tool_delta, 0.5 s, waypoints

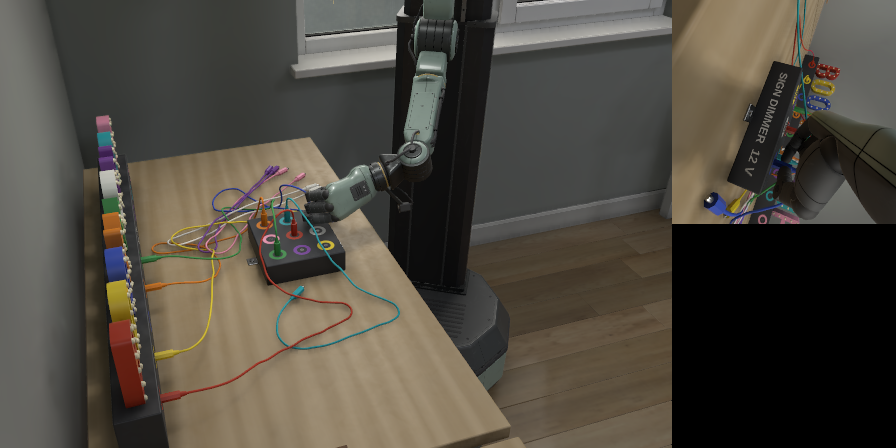R -70 772 1280, -82 40 40, -45 -2 -89, 0, tips 21 42 128, 24 67 132, 8 54 76, -14 52 67. Base. Camera 840, 0 53 85, 100 1 0

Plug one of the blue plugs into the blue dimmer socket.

R511499506500500499500t503518491i504481487m500500500r500500500 B499500500
